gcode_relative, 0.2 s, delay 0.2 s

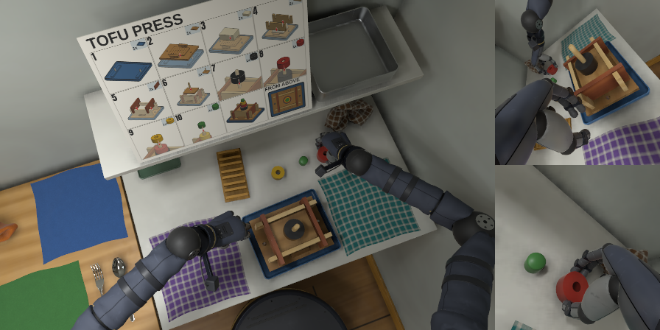R 631 -293 23, -1 0 -100, 100 0 -1, 42, tips 15 18 124, 25 74 126, 6 75 126, -9 41 58, -21 41 53. L 457 75 162, 0 0 -100, -12 99 0, 26, tips 15 -27 124, 24 -67 126, 7 -67 125, -10 -40 66, -22 -39 59. Base. Camera 341 84 1180, 28 -11 -96, -33 -94 1

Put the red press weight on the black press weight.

T1 G91 G1 X-1.5 Y1.1 Z12.3 A0.0 B0.0 C0.0 S27.2
T2 G91 G1 X0.0 Y0.0 Z0.0 A0.0 B0.0 C0.0 S25.4
